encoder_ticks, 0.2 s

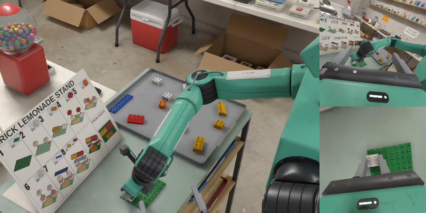R joints 74 -7 -92 86 -129 93 99, 534 182 36, 40 -4 -92, -11 -99 0, 30. L joints -23 37 64 144 -57 67 -16, 326 342 328, 63 -77 -7, -75 -63 21, 110. Torso joints 585. Camera 118 803 1029, 34 -68 -65, -89 -46 1
2894,1969,1006,3025,580,3104,3178,30,1785,2468,2773,3686,1404,2814,1861,110,585

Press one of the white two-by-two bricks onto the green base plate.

2890,1970,1002,3024,576,3100,3178,0,1785,2468,2772,3685,1404,2814,1861,110,585
